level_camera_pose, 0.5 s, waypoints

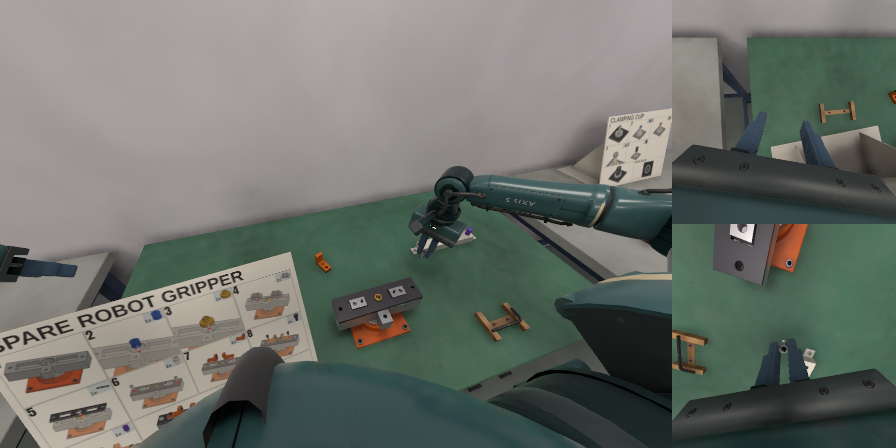R 236 459 388, -1 100 1, -74 -2 68, 12. L -488 317 225, 1 87 49, 100 -1 0, 48. Base. Head -17 43. Camera 1422, 0 68 73, 100 0 0
R559615347499600501426498568012 L378579306501587549600499500048 B500500500 E500500

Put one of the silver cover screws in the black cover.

R552610334499600501407498537000
